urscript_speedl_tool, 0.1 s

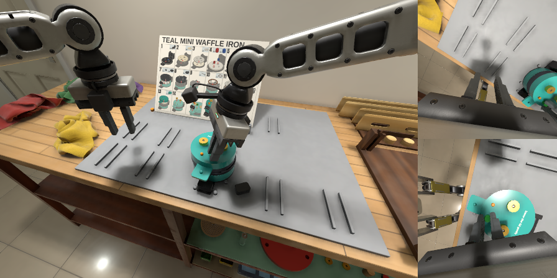R 12 294 276, -26 96 -4, -20 -1 98, 14. L -213 253 321, 0 100 0, 99 0 12, 32. Base. Head 1 42. Camera 405, 0 67 74, 100 0 0

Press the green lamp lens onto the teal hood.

speedl(in_tool([0.002, -0.001, -0.012, 0.00, 0.00, 0.00]), a=5) # right
rq_move(255) # right
speedl(in_tool([0.000, 0.000, 0.000, 0.00, 0.00, 0.00]), a=5) # left
rq_move(181) # left
set_base([0.000, 0.000, 0.00])
set_head([0.00, 0.00])
